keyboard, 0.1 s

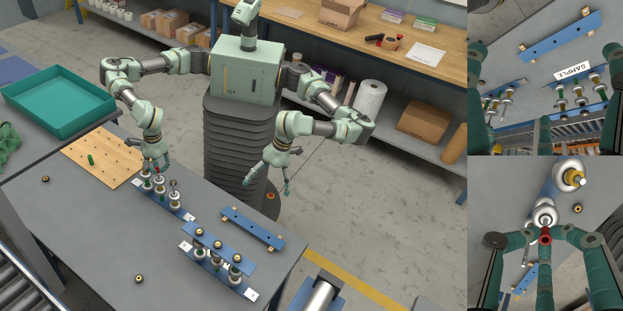R -231 955 882, 0 100 0, 59 0 81, 12, tips 0 -14 146, 13 7 146, -12 6 146. L 157 904 803, -19 98 -8, 80 11 -60, 142, tips 0 82 147, 71 -41 147, -71 -41 147. Base. Camera 1136, 3 70 71, 100 -5 0

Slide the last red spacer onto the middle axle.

R> a1 f9 x12
